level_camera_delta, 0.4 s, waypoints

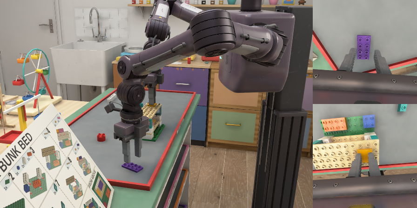R -17 405 1253, 0 100 0, 25 0 97, 14. L -75 481 925, 0 100 1, 63 -1 78, 39. Base. Camera 530, 0 32 95, 100 0 0

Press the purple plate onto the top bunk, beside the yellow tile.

R500510500500500500500 L500500500 B500500500
